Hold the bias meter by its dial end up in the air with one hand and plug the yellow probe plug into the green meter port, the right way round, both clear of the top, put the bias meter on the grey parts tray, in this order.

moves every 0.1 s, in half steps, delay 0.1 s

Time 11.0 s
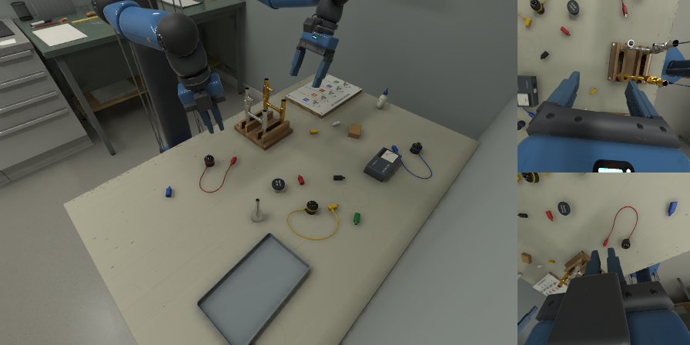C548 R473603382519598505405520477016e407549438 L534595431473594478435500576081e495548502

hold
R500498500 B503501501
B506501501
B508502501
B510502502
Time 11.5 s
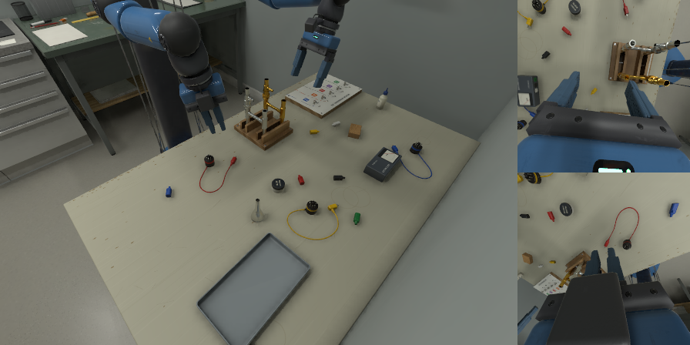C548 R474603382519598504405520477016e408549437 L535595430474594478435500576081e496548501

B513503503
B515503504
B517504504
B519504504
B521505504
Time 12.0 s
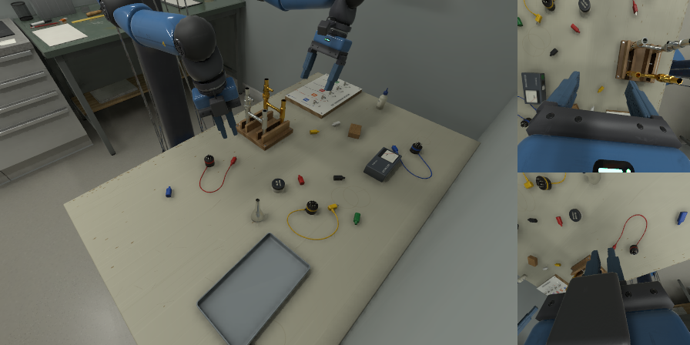C548 R483603377519598505405520476016e415549433 L543595426474594477434500575081e502548497

B523505505
B525506505
B526506506
B527506506
B529506506
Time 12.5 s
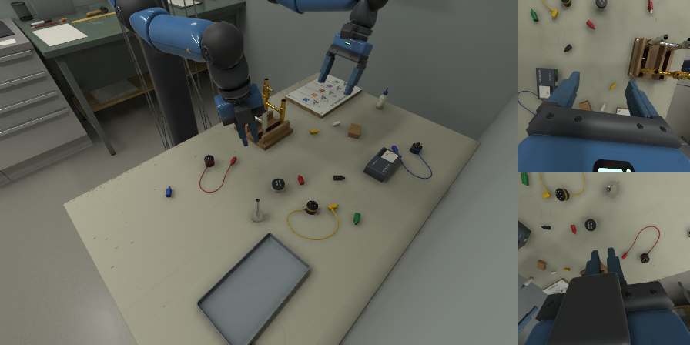C548 R497603370519598505406520474016e427549424 L556595420474594477433500574081e513548491

B529507506
B530507506
B530507506
B530507507
B530507507
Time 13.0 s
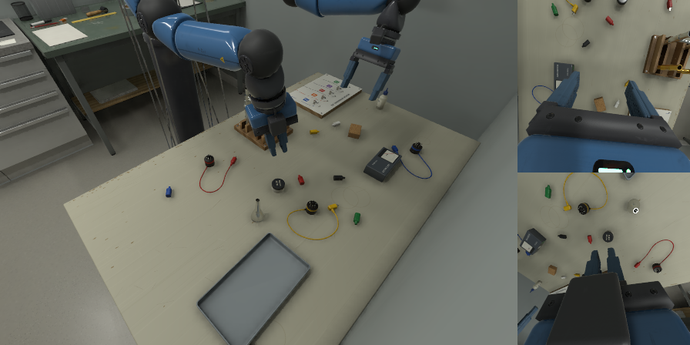C548 R514603361519598506406520472016e443549414 L571595413475594476431500572081e527548483

B530507506
B530507506
B529506506
B528506506
B526506506
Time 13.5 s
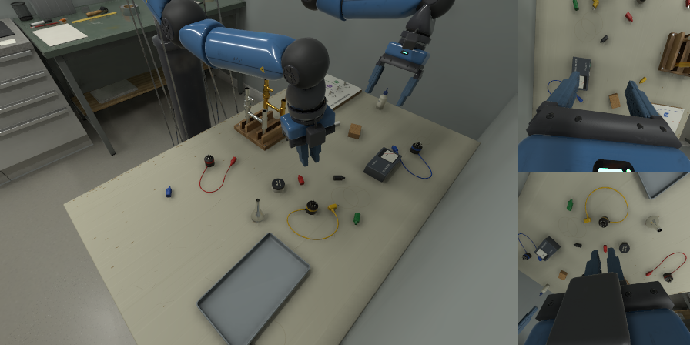C548 R531603353519598506407520469016e459549405 L587595407475594476429500571081e541548475

B525506506
L499498503 B523505505
B522505504
B520505504
B518504504
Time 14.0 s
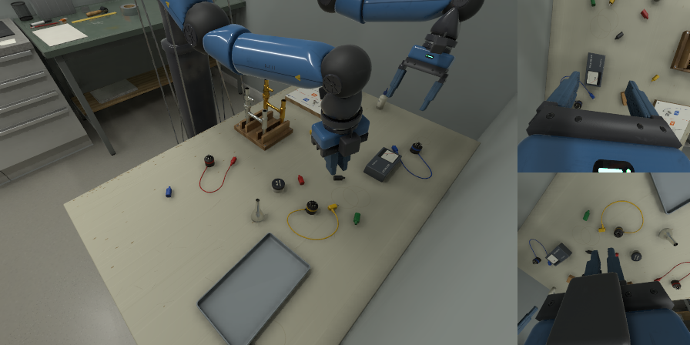C548 R545603348519598507408520468016e472549397 L600595402476594475428500569081e553548469

B516503504
B514503503
B511503502
B508502502
B506501502
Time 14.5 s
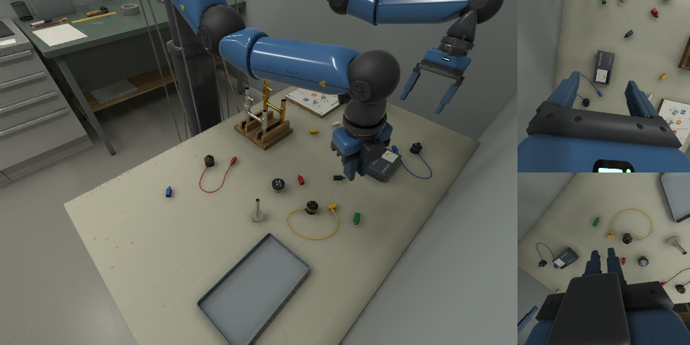C548 R553603344519598507408520466016e481549392 L608595399476594475427500568081e560548466

B504501501
hold
hold
hold
R498502501 L498502501
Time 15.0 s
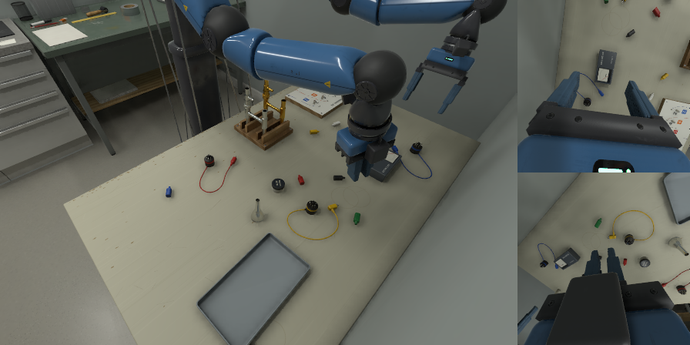C548 R554603344519598507408520466016e483549392 L609595399476594475427500568081e562548465

R500514500e500514500 L500514500e500514500
R500528500e500530500 L500528500e500530500
R500540500e500540500 L500540500e500540500
R500548500e500540500 L500548500e500542500
R500548500e500540500 L500548500e500540500
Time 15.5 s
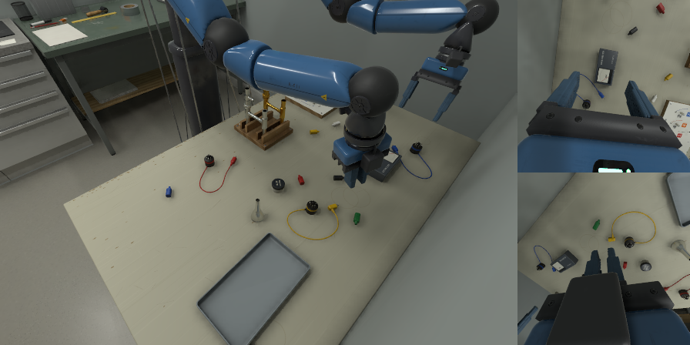C548 R554611344519598507408520466016e482554392 L609603399476594475427500568081e562553465

R500540500e500540500 L500540500e500540500
R500540500e500540500 L498540501e500540500
R498538501e500540500 L498538501e500540500
R498536501e500540500 L500538500e500540500
R500538500e500540500 L500538500e500540500
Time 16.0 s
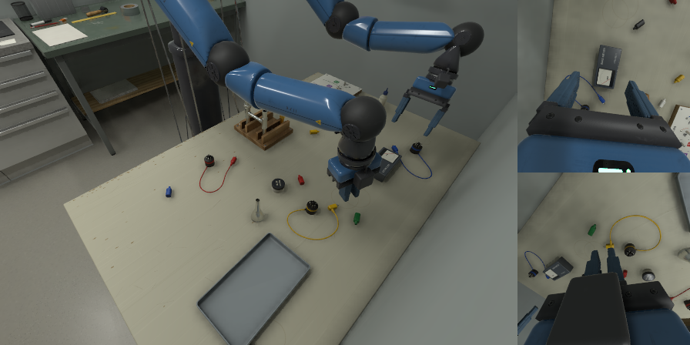C548 R554622344519598507408520466016e482565392 L609615399476594475427500568081e562564465

R500542500e500540500 L501540502e500540500
R500538500e500540500 L501538502e500540500
R500536500e500540500 L500536500e500540500
R500538500e500540500 L498538501e500540500
R499540503e500540500 L498540501e500540500
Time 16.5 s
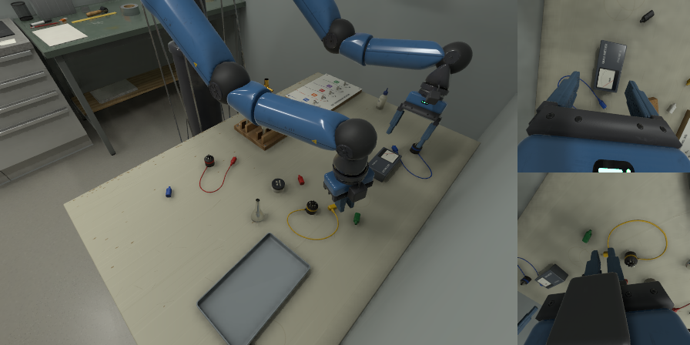C548 R554634344519598507408520466016e483576392 L609626399476594475427500568081e562576465

R498532501e500540500 L500534500e500538500
R500520500e500534500 L500520500e502532499
hold
hold
hold
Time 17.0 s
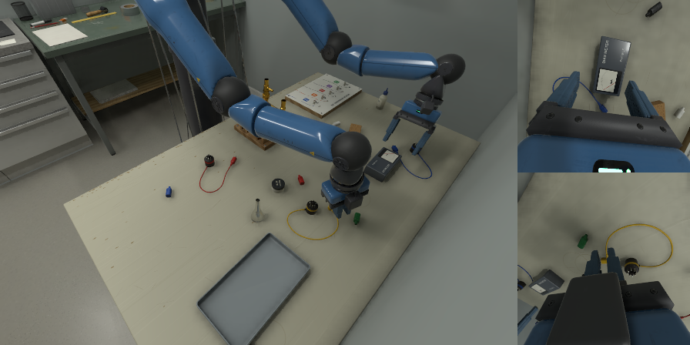C548 R555640344519598507408520466016e483585392 L609632399476594475427500568081e562584465

hold
hold
R494512516 L496514511
R490524529500502500500 L492528521
R492530526 L492540521
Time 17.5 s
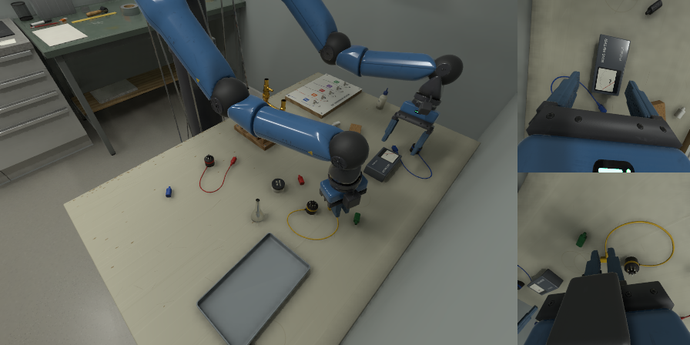C548 R554642346519598507408520466016e482587393 L608634401476594475427500568081e561585466

R500530513 L495544513
R503532507 L496546506
R506532504 L499544503
R504526503 L500536500
R502518504 L500524500
